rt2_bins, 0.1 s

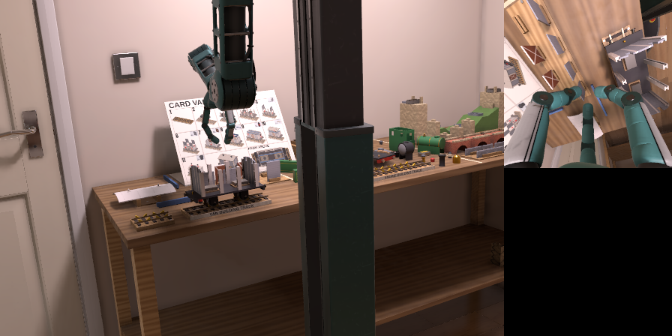R 82 -362 174, 0 0 -100, 65 76 0, 24, tips 0 -20 153, 18 10 152, -18 10 152. Base. Camera 264 1100 436, -17 -96 -24, -98 19 -7

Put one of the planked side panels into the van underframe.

0 140 120 112 129 129 123 213 128 128 128 128 128 128 128 128 128 128 128 128
